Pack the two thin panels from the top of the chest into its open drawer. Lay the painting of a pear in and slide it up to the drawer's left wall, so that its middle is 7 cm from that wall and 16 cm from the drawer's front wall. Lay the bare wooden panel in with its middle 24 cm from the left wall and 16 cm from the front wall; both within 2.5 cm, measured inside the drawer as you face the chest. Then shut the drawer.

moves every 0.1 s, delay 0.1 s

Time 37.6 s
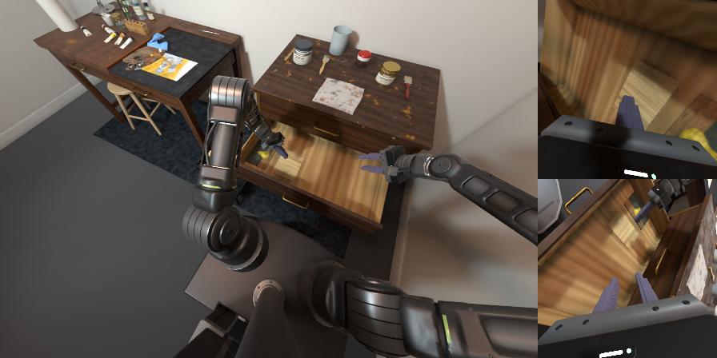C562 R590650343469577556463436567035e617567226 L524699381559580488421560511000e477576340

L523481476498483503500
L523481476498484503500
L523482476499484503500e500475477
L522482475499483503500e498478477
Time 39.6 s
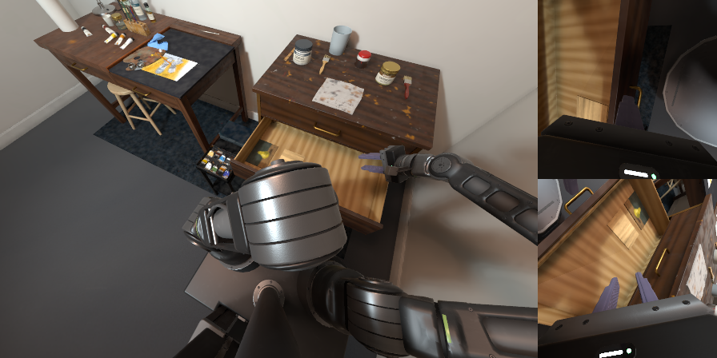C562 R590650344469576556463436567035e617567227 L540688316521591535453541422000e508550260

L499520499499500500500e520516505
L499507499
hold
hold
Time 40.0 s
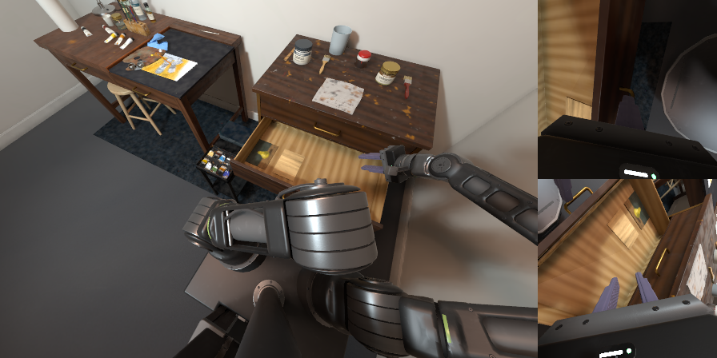C562 R590650344469577556463436567035e617567227 L540698315520591535454541421000e518558260

L503500507
L506500514
L507500516
L508500516
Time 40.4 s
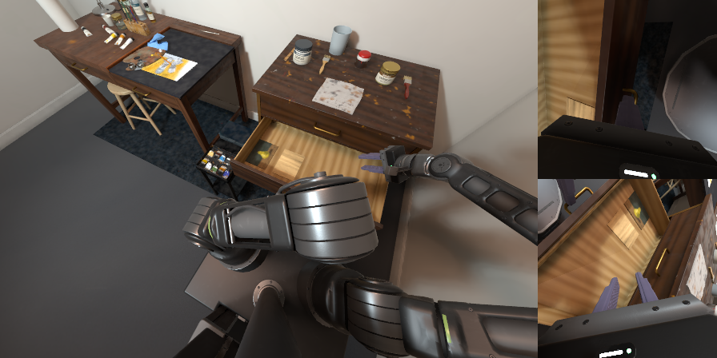C562 R590650344469576556463436567035e617567227 L541699318520591535454540421000e519558264

L511501522503500498500
L515501530506501496500
L519502537509502494500
L521502541512502491500e524531490
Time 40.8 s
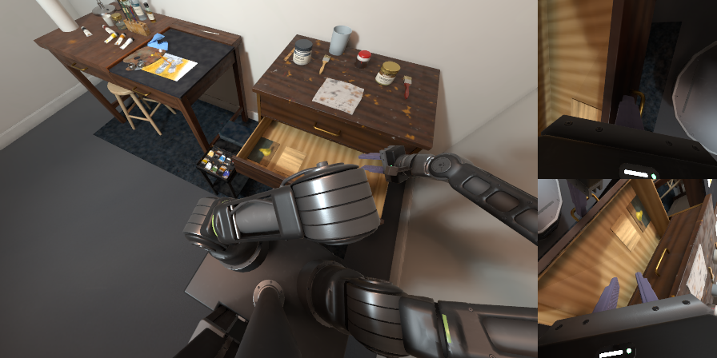C562 R590650344469576556463436567035e617567227 L546699328522590538454545423000e523561269

L521501542513501490500e526538486
L521501542514501491500
L521500543514502491500
L520500542513502491500e519543499
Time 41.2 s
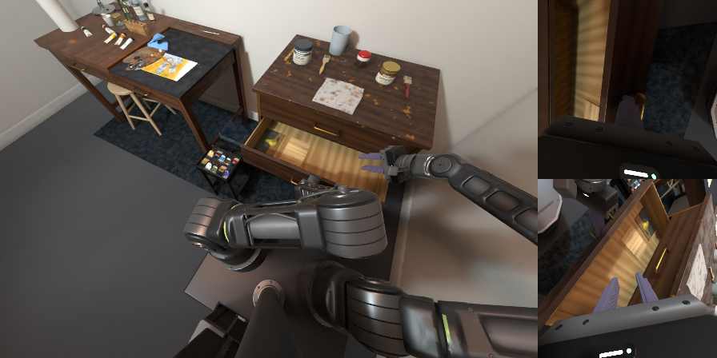C562 R590650344469576556463436567035e617567227 L555700346534577554459564434000e533576265

L520500542513501491500e517545499
L520500541514501491500e515546501
L520499541514502491500e512547506
L520499540513502491500
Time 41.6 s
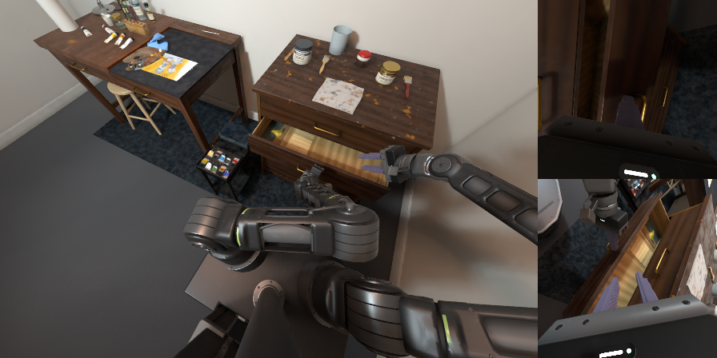C562 R590650344469576556463436567035e617567227 L564701365545559567468580450000e541595266

L520499540513502491500e505537523
L520499539513501492500e503528531
L517498535510501493500e500520532
L514498529507501495500e498512532
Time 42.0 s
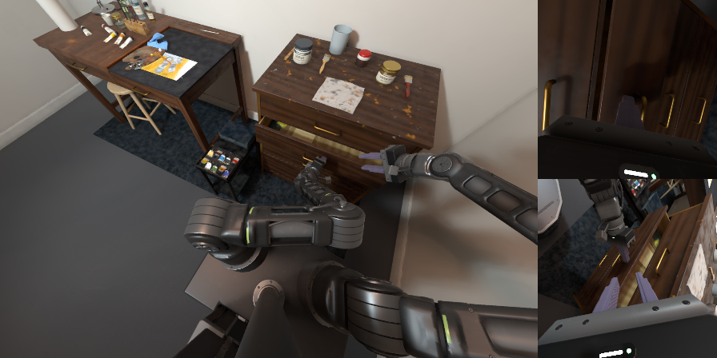C562 R590650343469577556463436567035e617567227 L573701382553539575478592469000e543612275

Re500505499 L510499522504501497500e497504528
L507499517502500499500e497500520
L506499514e498503512
L505499512e498502511
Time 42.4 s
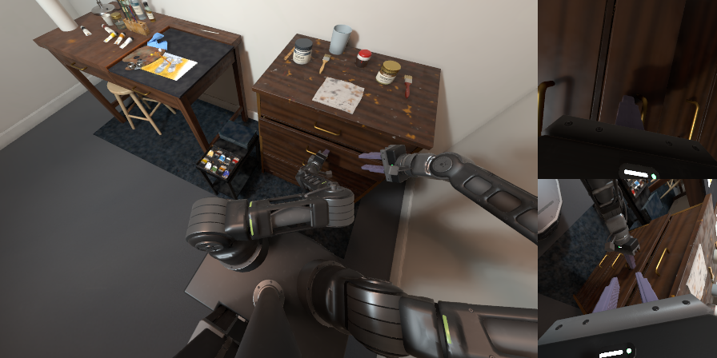C562 R590650343469577556463436567035e617567226 L578700393556530577482595476000e542615286

L505499511e498502510
L505499511e498503509
L503499507e499503505
Le500504501
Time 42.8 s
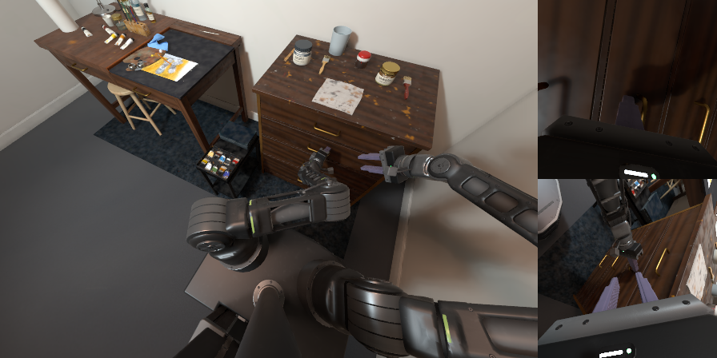C562 R590651343469576556463436567035e617568227 L581701398556530577482595476000e541617290

hold
hold
L495496493499500500540
L490491481499500500540
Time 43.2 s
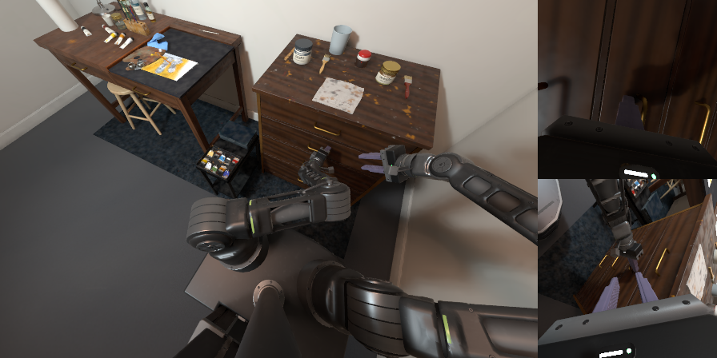C562 R590650344469576556463436567035e617567227 L581700398556530577482595476000e541616290

L485489469498500501540
L481487464498500502540e503478472
L480486462498500502540e501477471
L480486463498500501540e499477473
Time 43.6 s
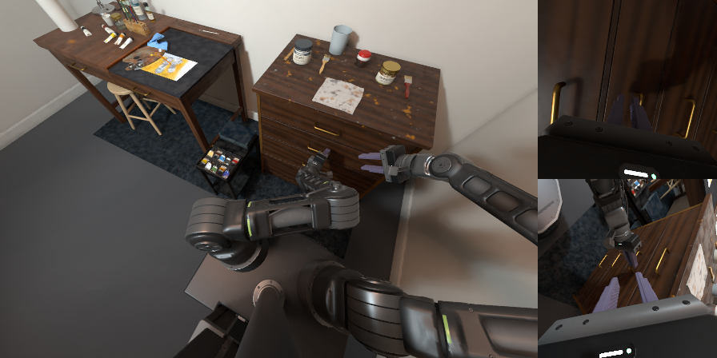C562 R590650343469576556463436567035e617567226 L575696386555533577481594474020e543608281

L482489467498500501540e498480475
L486490474498500501540e497484481
L492495485499500501540
L497498495500500500540
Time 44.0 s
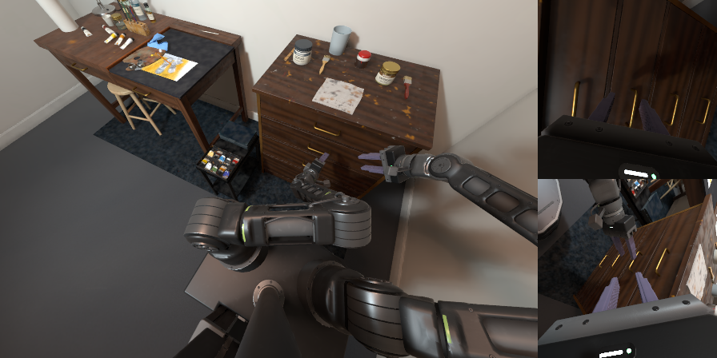C562 R590650343469576556463436567035e617567226 L568691373555536576479593471056e542599271

L498499499500500500540
L498500499500500500536
hold
hold
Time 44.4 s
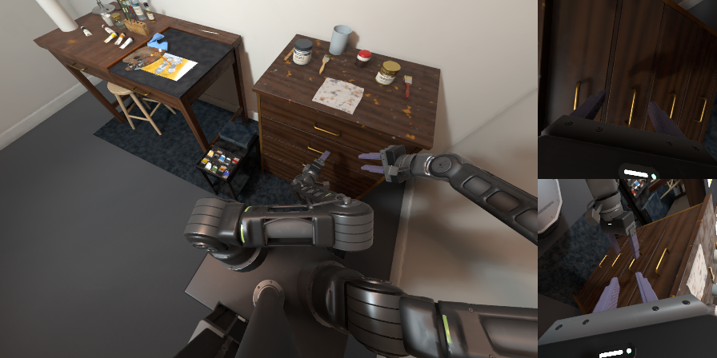C562 R590650343469576556463436567035e617567226 L568690371555536575479593471092e542598270

hold
hold
hold
hold
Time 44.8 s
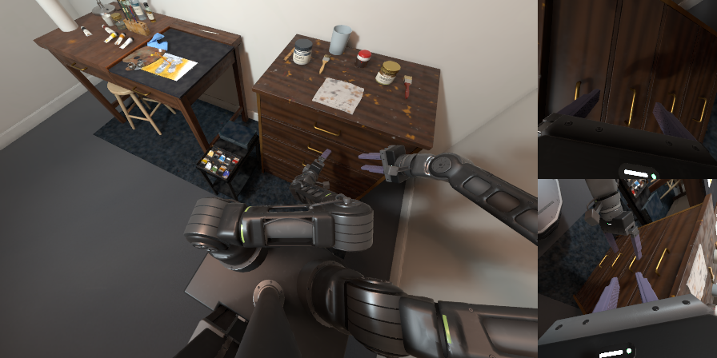C562 R590650343469576556463436567035e617567226 L568690371555536576479593471110e542598270

hold
hold
hold
hold
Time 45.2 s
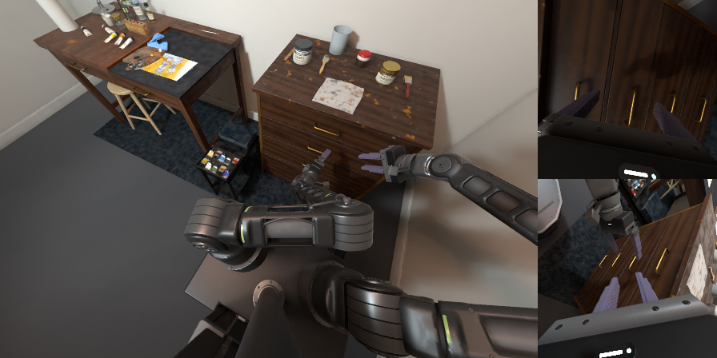C562 R590650343469576556463436567035e617567226 L567690371555536576479593471110e542598270

hold
hold
hold
hold
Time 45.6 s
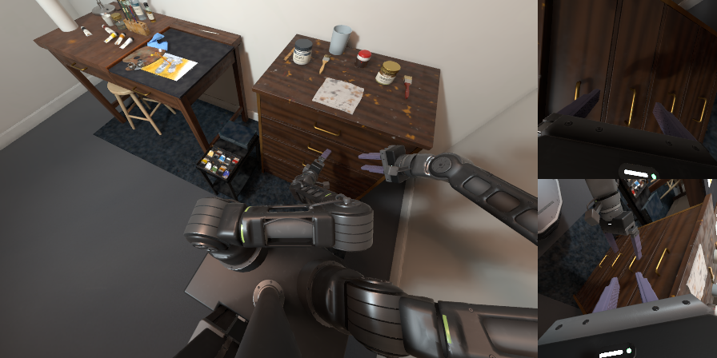C562 R590650343469576556463436567035e617567226 L567690371555536576479593471110e542598270

done
